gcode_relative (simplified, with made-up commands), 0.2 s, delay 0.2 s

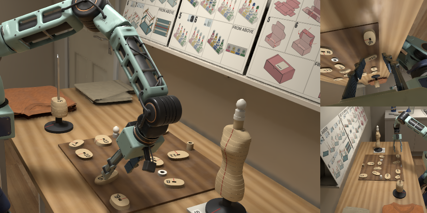R 320 -329 105, -7 59 -81, -99 -11 1, 62. Base. Camera -115 -1189 634, 51 79 -33, 85 -52 7

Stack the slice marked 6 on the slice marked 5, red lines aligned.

G91 G1 X-0.4 Y-8.5 Z-6.6 A-0.1 B-0.4 C-0.7 S61.5
